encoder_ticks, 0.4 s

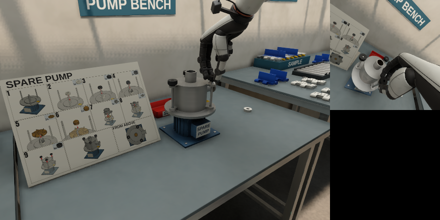R joints -17 -1 127 -57 40 66, 563 73 236, 0 -1 -100, 91 -42 0, 22, tips 22 44 176, 33 88 178, 8 88 178, -14 59 81, -31 59 73. Torso joints 542. Base. Camera 215 708 426, 61 -68 -41, -75 -66 -1
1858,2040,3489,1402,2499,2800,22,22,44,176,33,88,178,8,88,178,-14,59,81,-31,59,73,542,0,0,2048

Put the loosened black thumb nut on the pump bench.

1857,2020,3475,1430,2533,2759,7,23,55,173,32,83,176,8,81,175,-14,62,79,-30,59,73,542,0,0,2048
